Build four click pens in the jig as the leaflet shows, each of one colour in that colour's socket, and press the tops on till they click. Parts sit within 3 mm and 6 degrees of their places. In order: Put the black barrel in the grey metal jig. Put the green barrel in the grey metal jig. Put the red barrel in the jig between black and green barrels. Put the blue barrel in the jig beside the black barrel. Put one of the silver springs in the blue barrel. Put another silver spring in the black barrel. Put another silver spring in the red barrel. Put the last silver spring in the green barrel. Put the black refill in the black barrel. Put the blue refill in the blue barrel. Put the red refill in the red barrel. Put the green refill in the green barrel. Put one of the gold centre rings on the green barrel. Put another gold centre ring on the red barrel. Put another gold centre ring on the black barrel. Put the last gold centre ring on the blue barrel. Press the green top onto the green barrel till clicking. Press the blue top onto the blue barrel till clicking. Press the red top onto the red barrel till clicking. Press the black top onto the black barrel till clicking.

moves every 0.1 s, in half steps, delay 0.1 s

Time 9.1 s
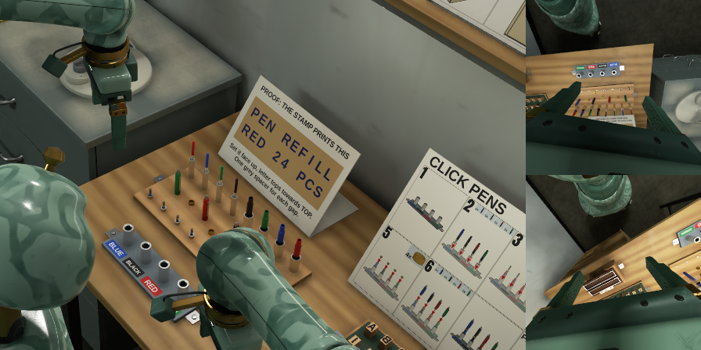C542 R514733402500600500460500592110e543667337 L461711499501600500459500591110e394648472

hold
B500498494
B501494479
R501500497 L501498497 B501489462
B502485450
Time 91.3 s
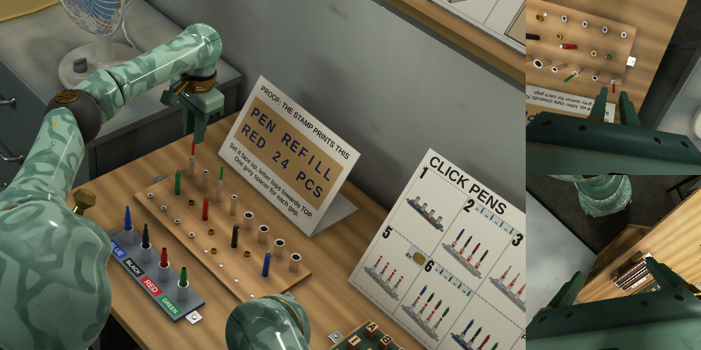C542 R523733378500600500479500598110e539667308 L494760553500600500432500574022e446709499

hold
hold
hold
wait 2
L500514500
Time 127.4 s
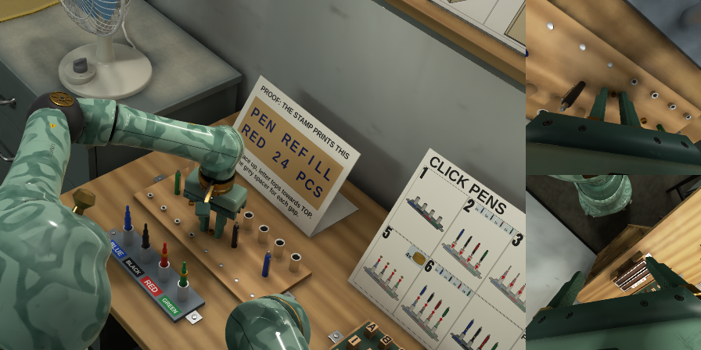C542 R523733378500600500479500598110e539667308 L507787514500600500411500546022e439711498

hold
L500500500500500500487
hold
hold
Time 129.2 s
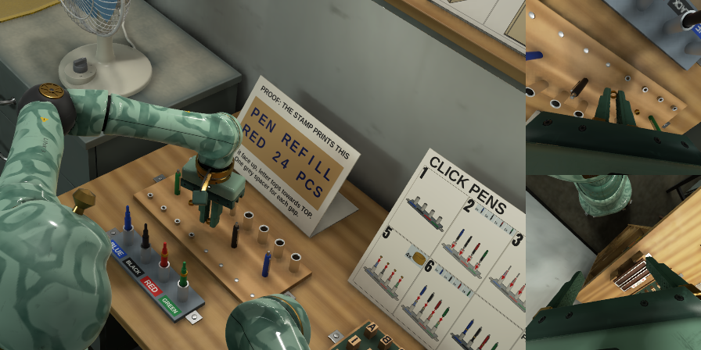C542 R523733378500600500479500598110e539667308 L504777513500600500411500546012e436707498

L435428455
L429438449e429438478
L422448447e424440470
L422460447e426442463
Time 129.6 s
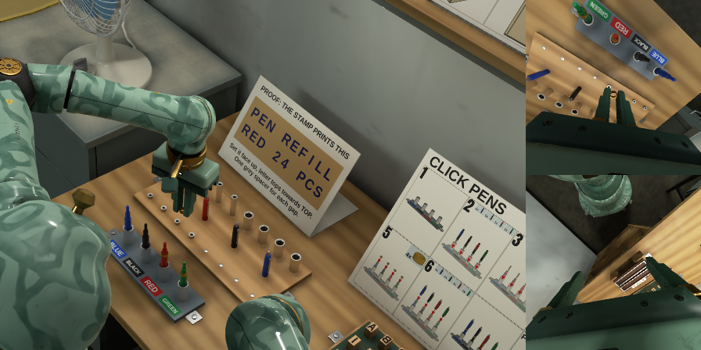C542 R523733378500600500479500598110e539667308 L491762503501600501411500546012e422694495

L431480453e440456466
L448498463
L471510479
L488516494
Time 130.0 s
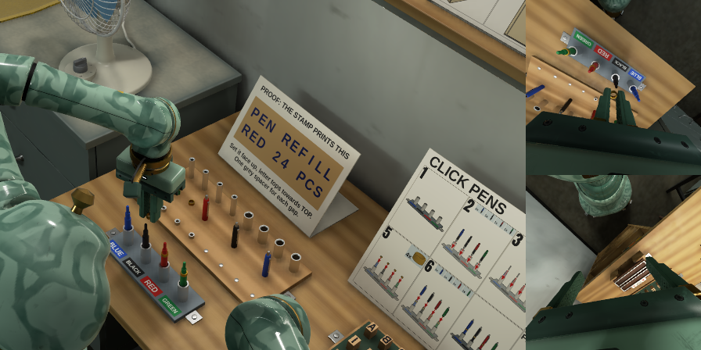C542 R523733377500600500479500598110e539667308 L478759494500600501411500546012e409684488

L497512499
L500504500
hold
hold
hold
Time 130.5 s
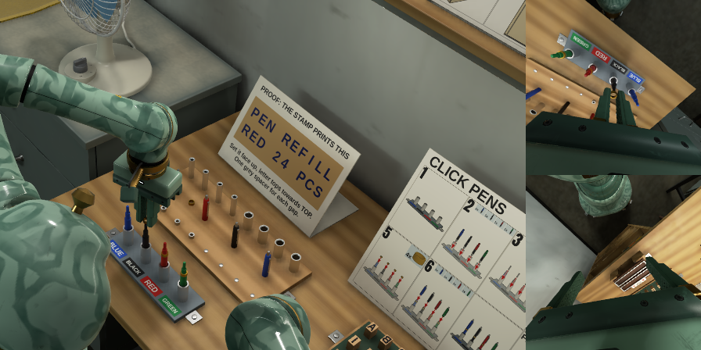C542 R523733378500600500479500598110e539667308 L477761494500600500411500546012e409684488

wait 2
L497514499
L497526499
L498526501
L500516500
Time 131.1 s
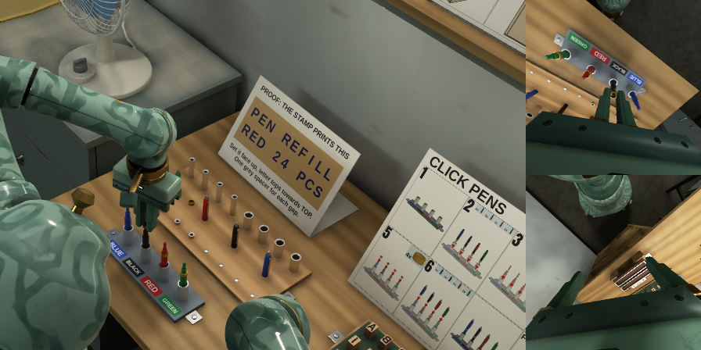C542 R523733378500600500479500598110e539667308 L477764494500600500411500546012e409685488

L499510498
L499506498
L500506500
L500504500
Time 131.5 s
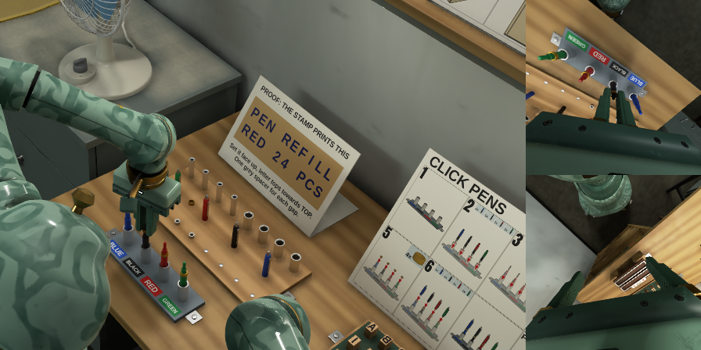C542 R523733378500600500479500598110e539667308 L477767494500600500411500546012e410685489

hold
L499500498
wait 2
L500506500
L500512500
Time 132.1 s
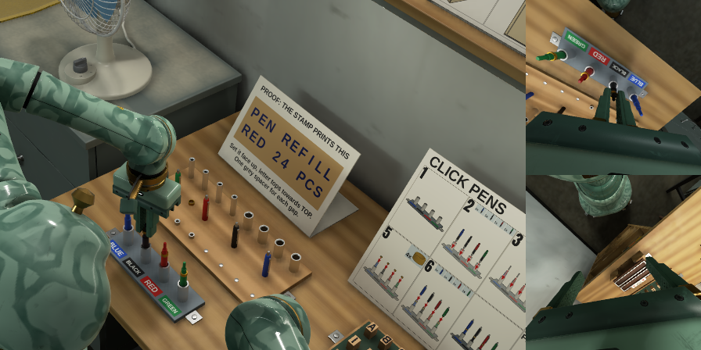C542 R523733378500600500479500598110e539667308 L477768494500600500411500546012e410685489

L500514500
L500510500500500500510
hold
hold
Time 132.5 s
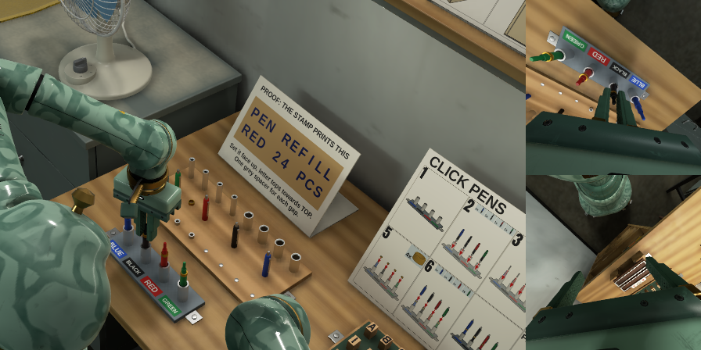C542 R523733378500600500479500598110e539667308 L477771494500600500411500546022e411686490

hold
hold
hold
L500484500
L499470503500504500500
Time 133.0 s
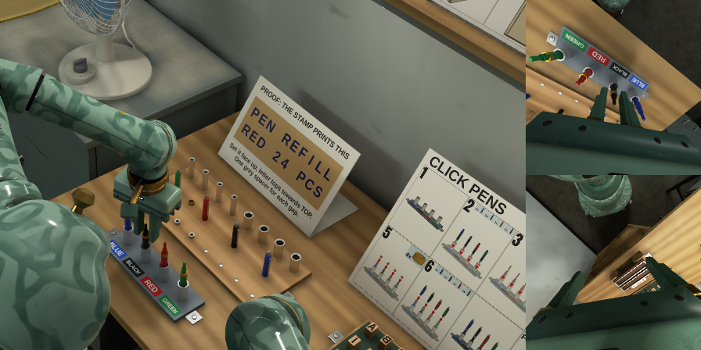C542 R523733378500600500479500598110e539667308 L477770494500600500411500546022e411686490

L507466517500516500500
L517470535500530500500e503514505
L525482551500538500500
L530492562500540500500
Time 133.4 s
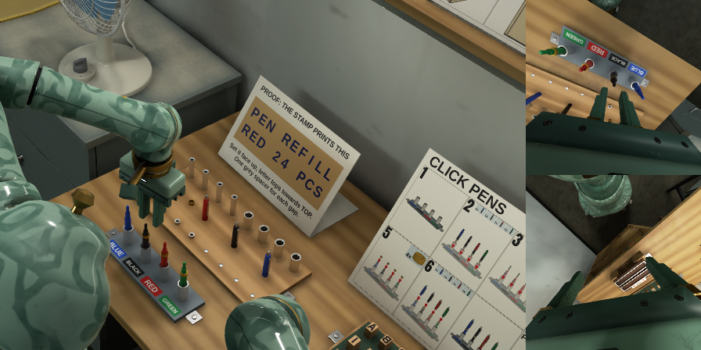C542 R523733377500600500479500598110e539667308 L480764499500600500419500559022e411686490

L533500569500538500500
L533506569500538500500
L532512568500538500500
L532516568500538500500
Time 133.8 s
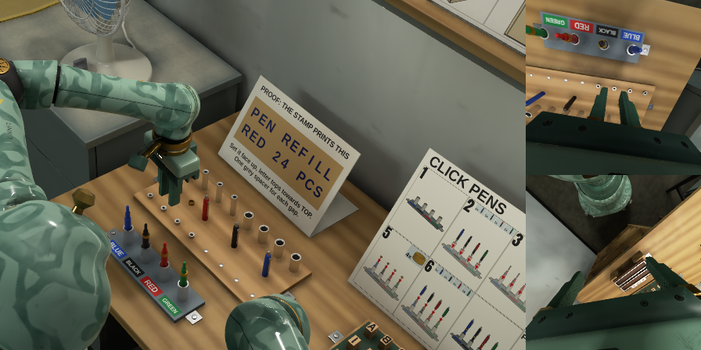C542 R523733378500600500479500598110e539667308 L487764514500600500440500580022e418692494

L532520568502540499500
L531526563502540499500
L527536557502538499500
L523546547502536499500
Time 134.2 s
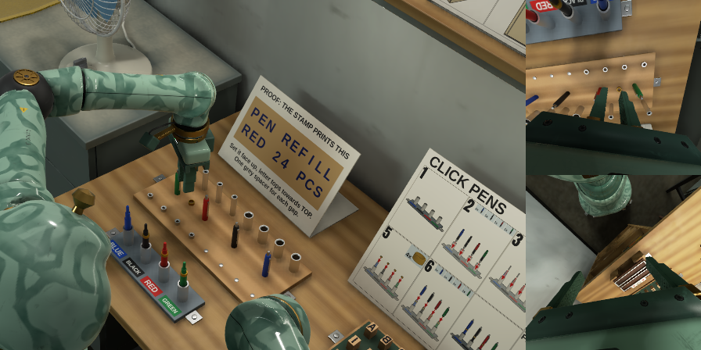C542 R523733378500600500479500598110e539667308 L493769528500600499466501594022e428700497

L512554528502522499500
L504558509503508501500
L500546500
L499528498
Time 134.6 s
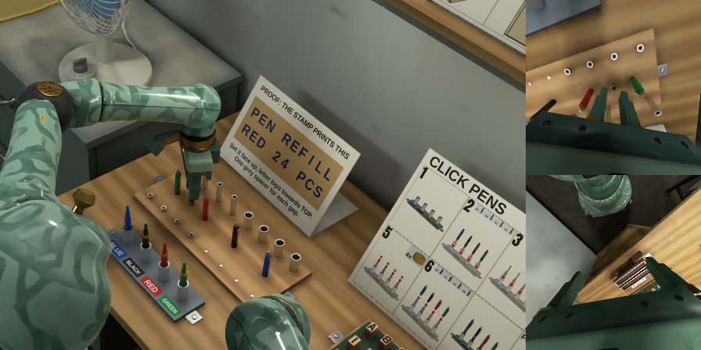C542 R523733378500600500479500598110e539667308 L496781533500600500479500598022e435706498

L499512498
hold
hold
hold
hold
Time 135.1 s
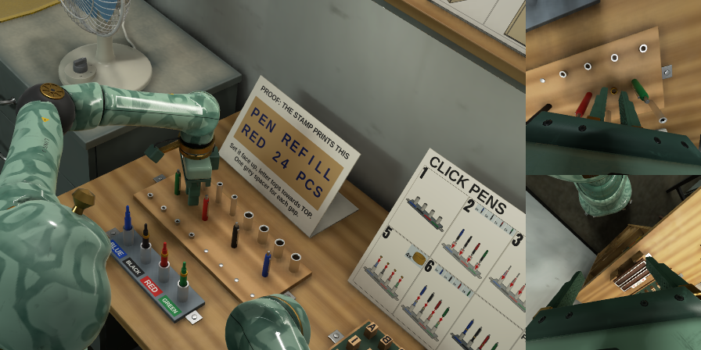C542 R523733378500600500479500598110e539667308 L496783533500600500478500598022e436707498

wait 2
L498510501
L499518503
L498518501
L500512500
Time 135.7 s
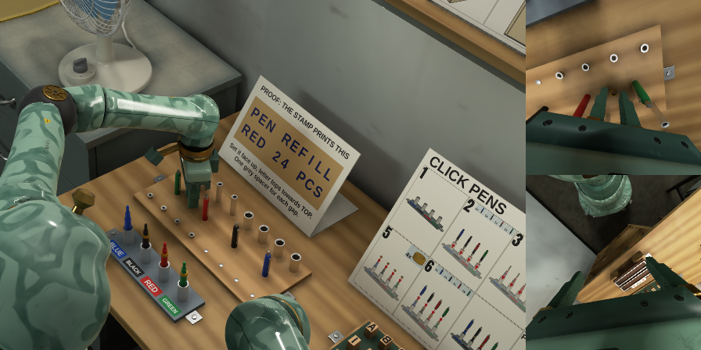C542 R523733378500600500479500598110e539667308 L496786533500600500478500598022e436708498

L500506500
hold
hold
L499498498500500500487
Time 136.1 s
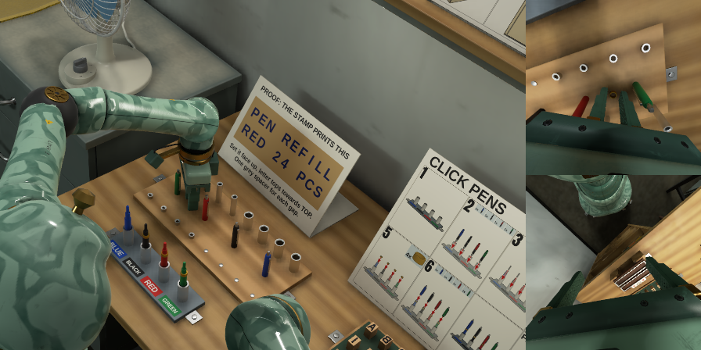C542 R523733378500600500479500598110e539667308 L496788534500600500478500598022e437708498

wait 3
L500498500500500500496
hold
hold
L499490498
L499478498
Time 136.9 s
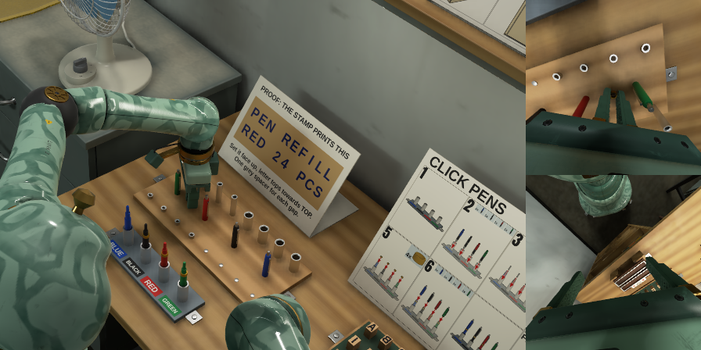C542 R523733378500600500479500598110e539667308 L496787534500600500478500598012e437708498

L493456493
L484438484
L467426467
L451422449
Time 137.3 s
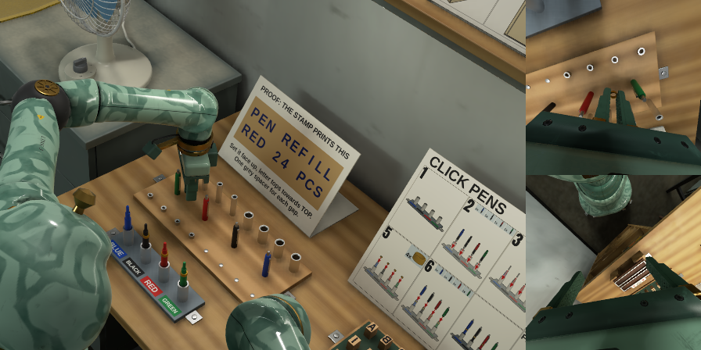C542 R523733378500600500479500598110e539667308 L494779532500600501478499598012e433704498

L437428436e417444474
L430438427
L428452423
L428462423
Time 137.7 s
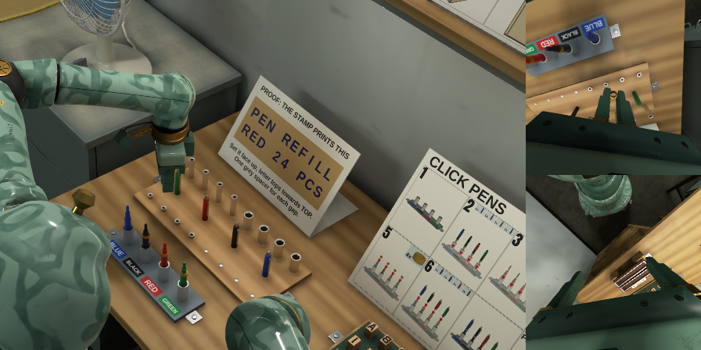C542 R523733378500600500479500598110e539667308 L482764519500600501478499598012e416692493

L438480434
L451496449e453480467
L472512473
L492518491
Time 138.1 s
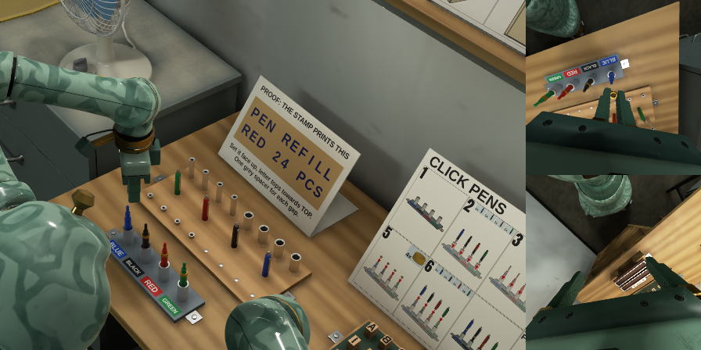C542 R523733377500600500479500598110e539667308 L469759505500600501478499598012e403683484

L499512498
hold
hold
hold
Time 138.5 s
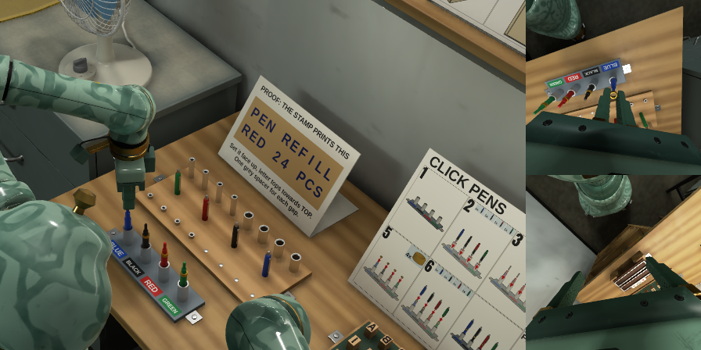C542 R523733378500600500479500598110e539667308 L468761504500600500478500598012e402684484

hold
hold
hold
L500514500
L500528500
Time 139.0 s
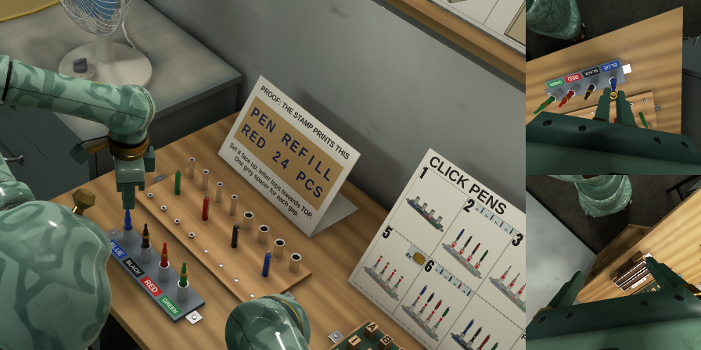C542 R523733378500600500479500598110e539667308 L468762504500600500478500598012e402684484

L498526501
L497516499
L499510498
L500506500
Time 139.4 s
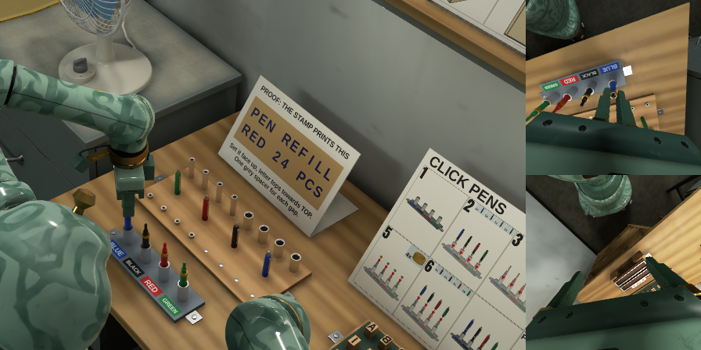C542 R523733378500600500479500598110e539667308 L468767505500600500479500598012e403685485

L500506500
hold
L499502498
hold
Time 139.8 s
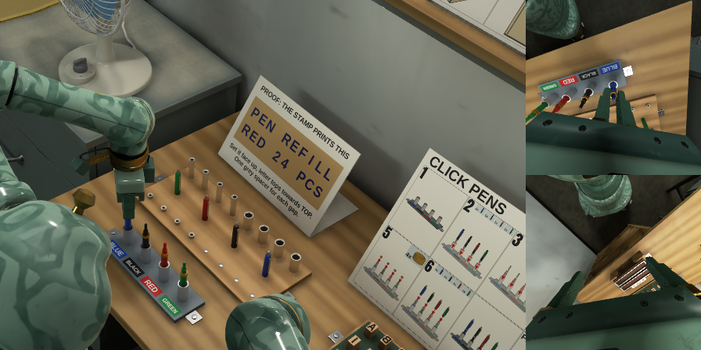C542 R523733378500600500479500598110e539667308 L468768505500600500478500598012e404685485

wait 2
L500506500
L500512500
L500512500
L500510500500500500510
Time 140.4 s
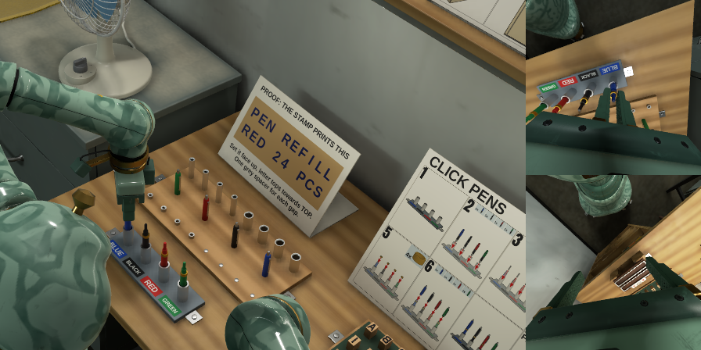C542 R523733378500600500479500598110e539667308 L468769505500600500479500598012e404686486

hold
hold
hold
hold
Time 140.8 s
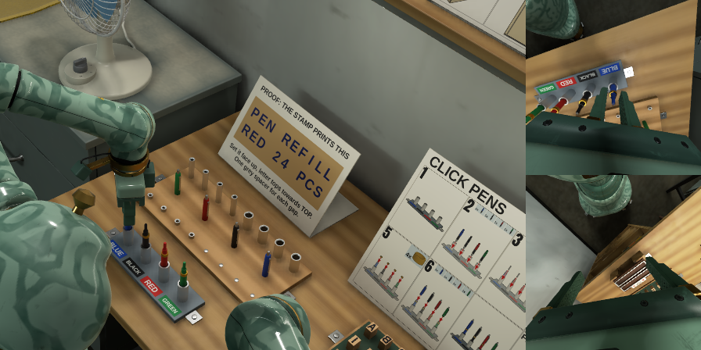C542 R523733378500600500479500598110e539667308 L468771505500600500478500598022e404686486

hold
L500484500
L500468500500502500506
L501456502500514500500e487496492
L503450505499528498500
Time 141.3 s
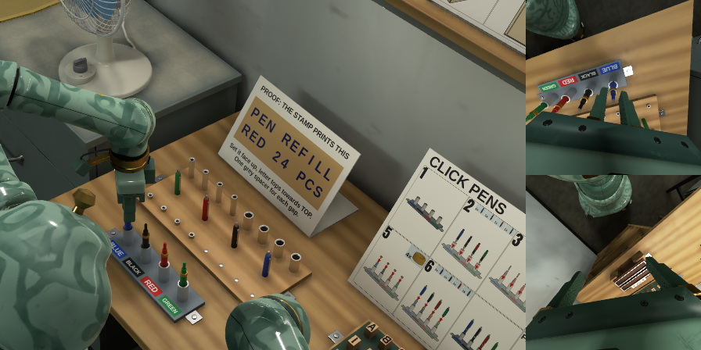C542 R523733378500600500479500598110e539667308 L468768505500600500479500598024e404685485

L507444514499534498500
L514444524500534500500
L522456539500534500500
L530470550500536500500
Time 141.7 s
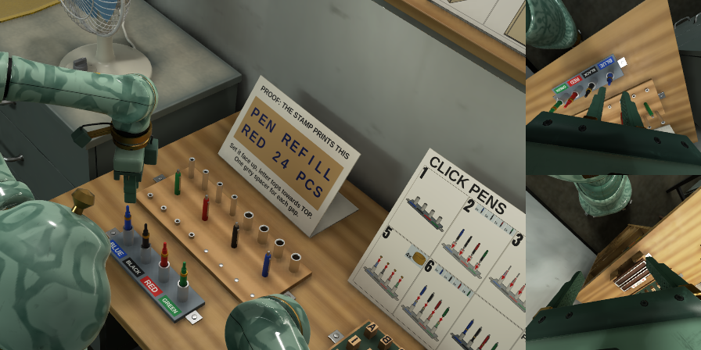C542 R523733378500600500479500598110e539667308 L470756508500600500501500600028e403685485

L533488555500536500500
L532502558500534500500
L532514558500534500500
L531520556501534502500
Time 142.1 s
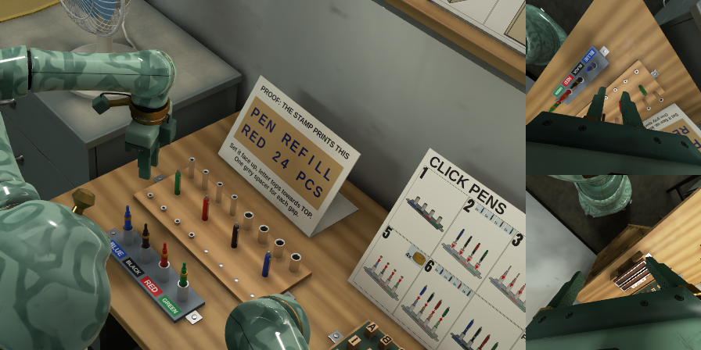C542 R523733378500600500479500598110e539667308 L475752518500600500525500597028e410689490

L530526555503534501500
L532530553502534499500
L530534550502534499500
L526538545502534499500
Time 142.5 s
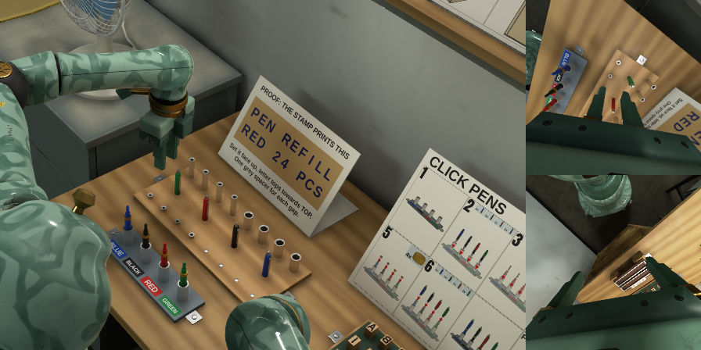C542 R523733378500600500479500598110e539667308 L482757530500600499549501587028e421696495

L520536537502536499500
L513532525502532499500
L506526513503520501500
L501520504
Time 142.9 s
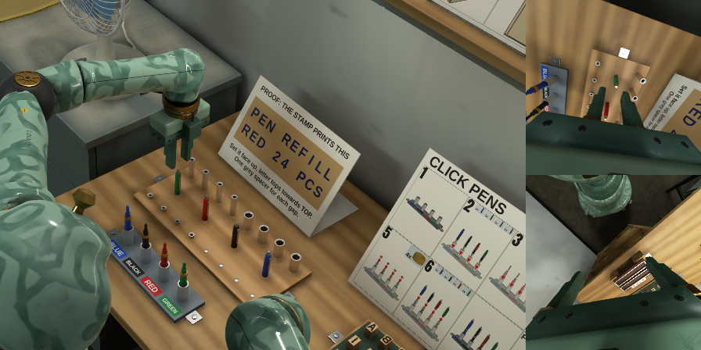C542 R523733378500600500479500598110e539667308 L488766539500600499572500570028e429701497

L499512498
hold
hold
hold
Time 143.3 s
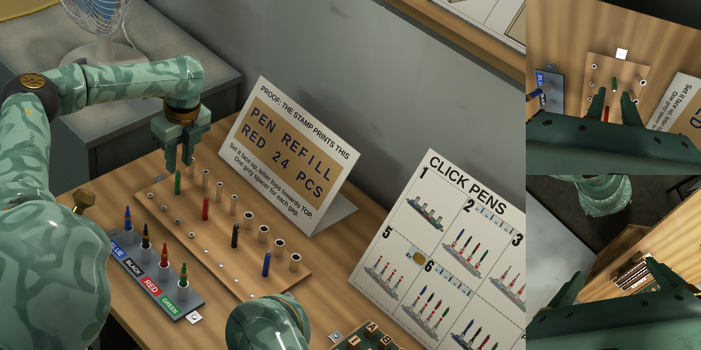C542 R523733378500600500479500598110e539667308 L488769540500600500574500567028e430702498

L500500500
hold
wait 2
L499518503
L501538504
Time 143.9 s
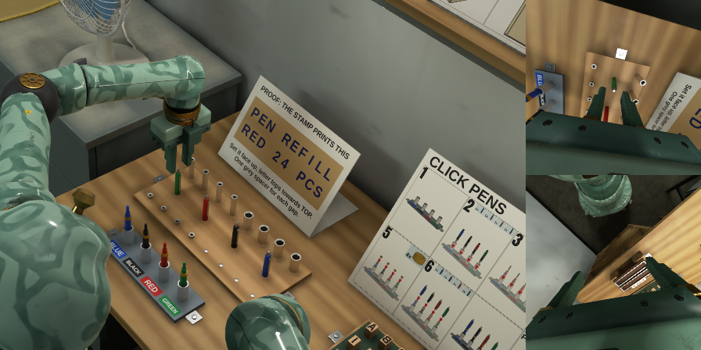C542 R523733378500600500479500598110e539667308 L488769540500600500574500568028e430702498

L501550504
L498548501
L499536498
L499522498
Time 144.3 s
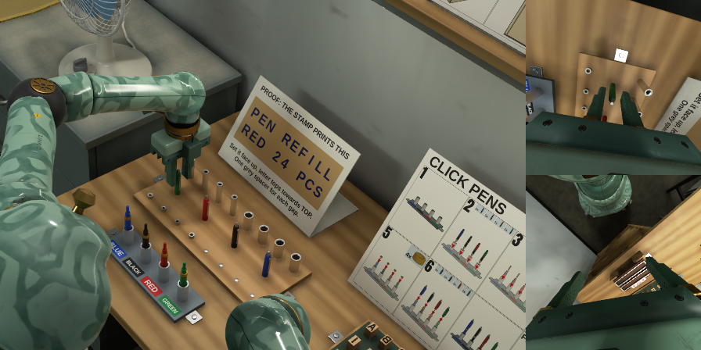C542 R523733378500600500479500598110e539667308 L488778541500600500574500567028e432704498

L500510500
hold
hold
L499498498500500500472
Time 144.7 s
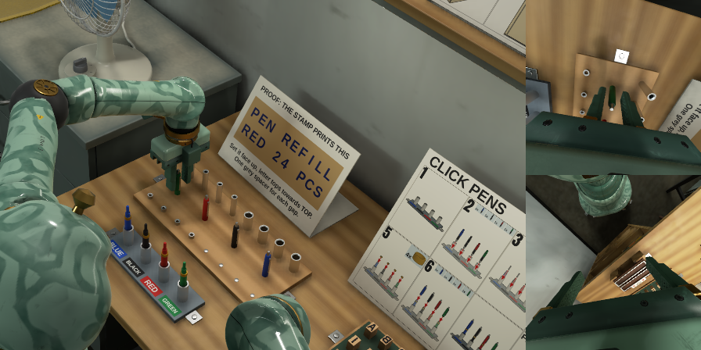C542 R523733378500600500479500598110e539667308 L488782541500600500574500567028e433705498

hold
L500500500
hold
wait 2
L500484500
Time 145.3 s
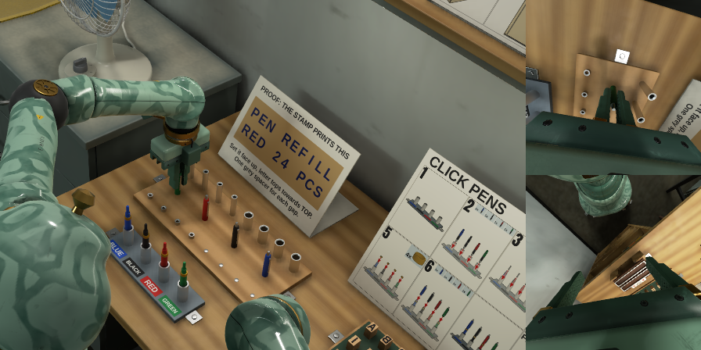C542 R523733377500600500479500598110e539667308 L488781540500600500574500567011e433705498

L501466497
L502446482
L502436464
L506434438
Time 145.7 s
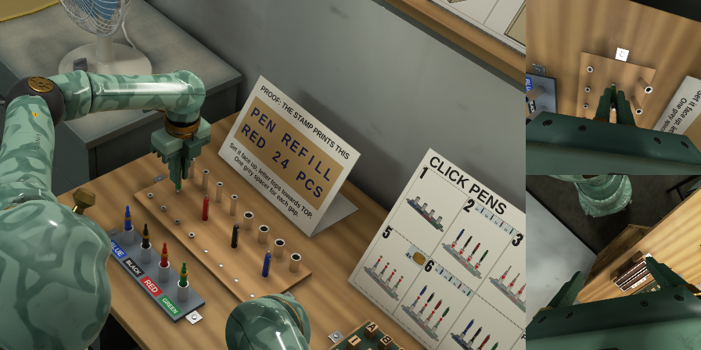C542 R523733378500600500479500598110e539667308 L488777540500600500574500568011e431703498

L509440414e463480492
L510450401
L511458396
L511464393
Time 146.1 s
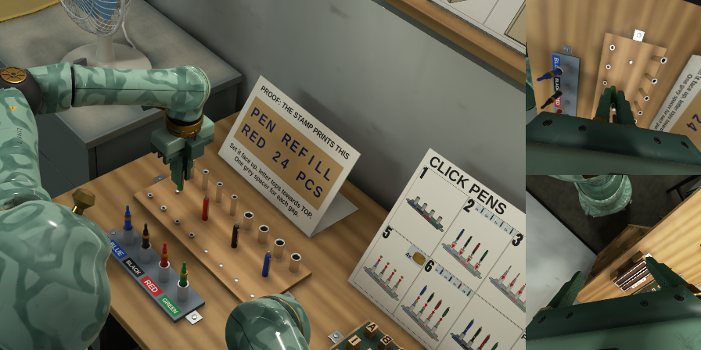C542 R523733378500600500479500598110e539667308 L490764525500600501574499567011e423698496

L510468391
L512472390
L512476390
L512480390
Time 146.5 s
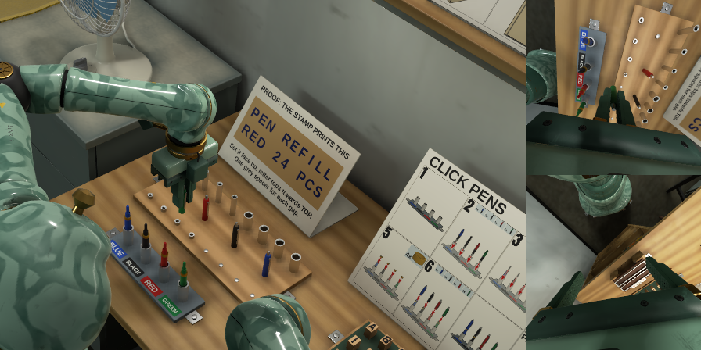C542 R523733378500600500479500598110e539667308 L493755500500600501574499568011e421695495

L511486393
L512496407
L509506431499500498500
L504514461
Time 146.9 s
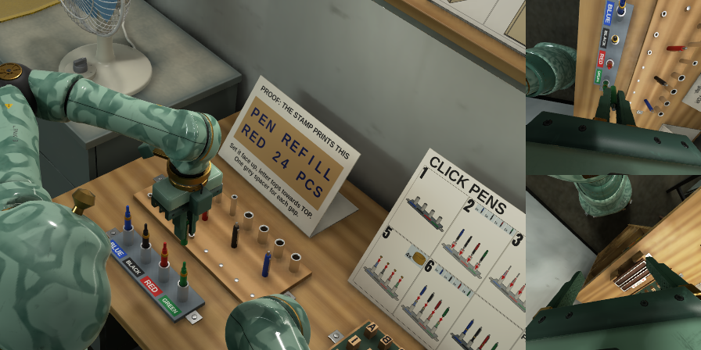C542 R523733377500600500479500598110e539667308 L495752478500600500574500568011e425697496

L501516487
L499512498
hold
hold
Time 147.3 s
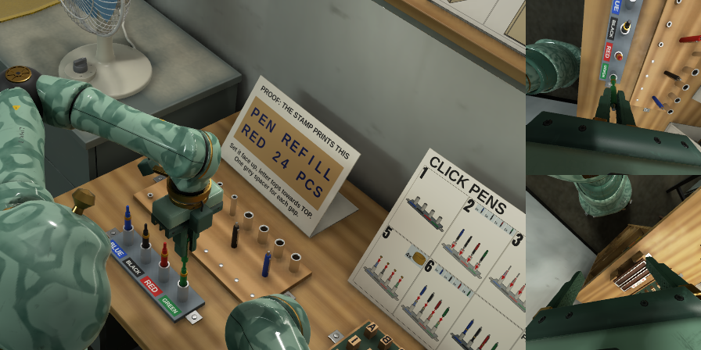C542 R523733378500600500479500598110e539667308 L496755473501600500574500568011e427698497

hold
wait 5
L498514501
L498526501
L498524501
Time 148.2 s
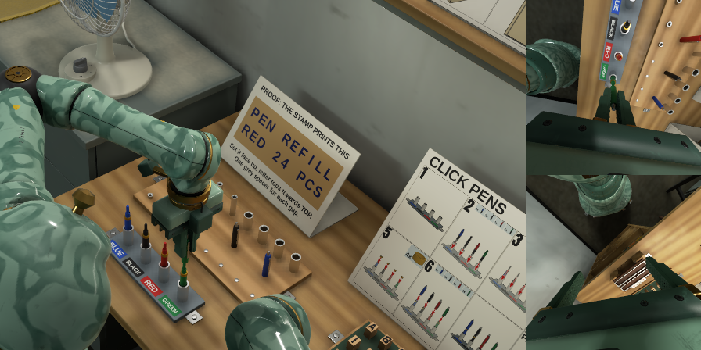C542 R523733378500600500479500598110e539667308 L496757473500600500574500567011e427698497

L500514500500500500500
L499508498
L499506498
L499506498
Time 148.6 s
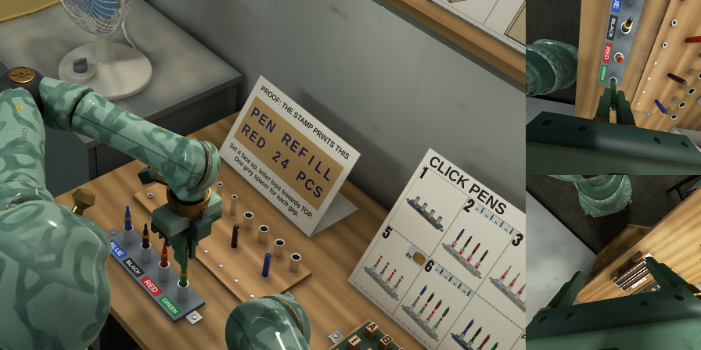C542 R523733378500600500479500598110e539667308 L496761473500600500574500568011e427699497

L500506500
hold
hold
hold
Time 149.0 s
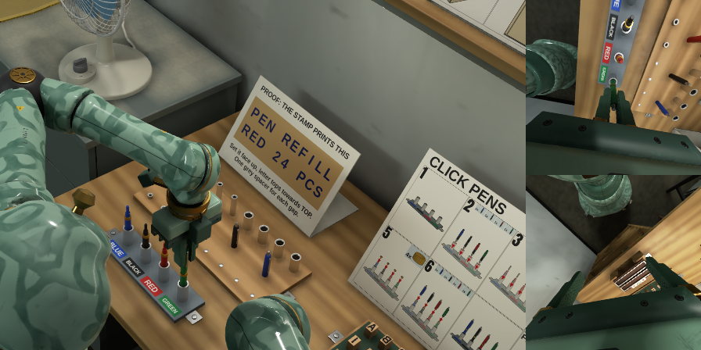C542 R523733378500600500479500598110e539667308 L496762473500600500574500567011e428699497

L499504498
L499510498
L499514498
L500514500
L499520498
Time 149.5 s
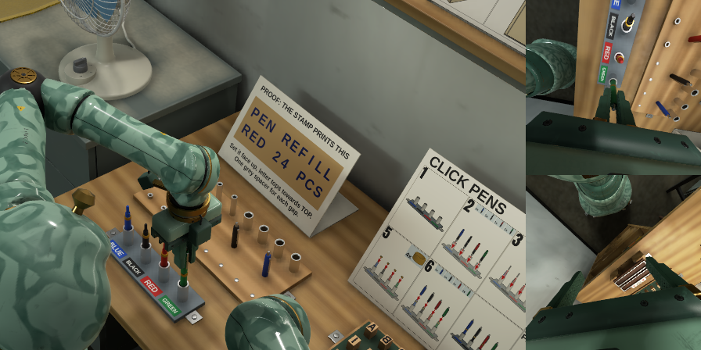C542 R523733377500600500479500598110e539667308 L496763473501600500574499568011e428699497

L498524501
L498524501
hold
hold
